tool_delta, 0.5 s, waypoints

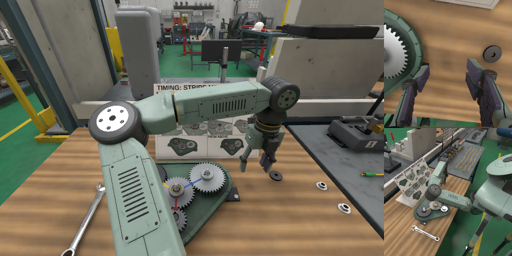R 200 397 360, -1 100 -1, 99 1 15, 64. Base. Camera 485, 0 57 82, 100 0 0

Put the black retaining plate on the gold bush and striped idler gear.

R511605533499501522503 B500500500
